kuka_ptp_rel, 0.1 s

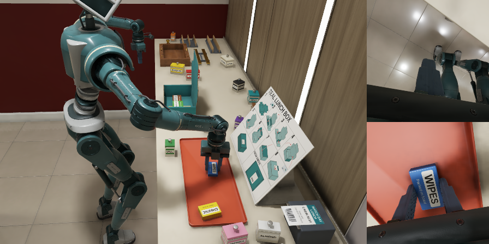R joints 53 84 -77 91 86 -68 -57, 365 -522 838, -2 -1 -100, 90 -44 -2, 38. L joints 80 85 -82 131 87 -88 46, 321 332 970, 1 0 -100, 0 -100 0, 0. Torso joints 417. Base. Camera -124 -1308 1678, 34 76 -56, 92 -40 2

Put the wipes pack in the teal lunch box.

R: PTP_REL {A1 1.92, A2 1.51, A3 2.33, A4 1.79, A5 0.83, A6 -4.23, A7 0.13}
R: GRIP(28.2)
L: PTP_REL {A1 0.02, A2 -0.13, A3 0.02, A4 -0.05, A5 0.01, A6 -0.08, A7 0.08}
